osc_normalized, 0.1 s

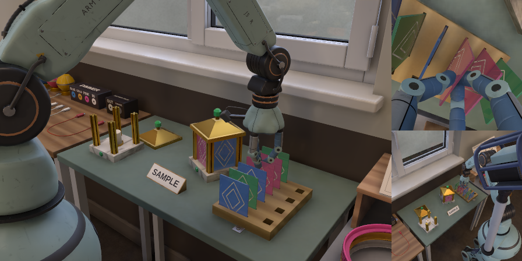R 472 -171 105, 0 0 -100, 100 0 0, 1, tips 0 -9 148, 7 5 148, -6 5 147. Base. Camera -244 -576 547, 69 60 -41, 65 -76 -1

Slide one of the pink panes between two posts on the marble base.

[0.000, 0.000, 0.000, 0.000, 0.000, 0.000, 1.00, 0.000, 0.000, 0.000, 0.000, 0.000, 0.000, 0.000, 0.000, 0.000, 0.000, 0.000, 0.000]
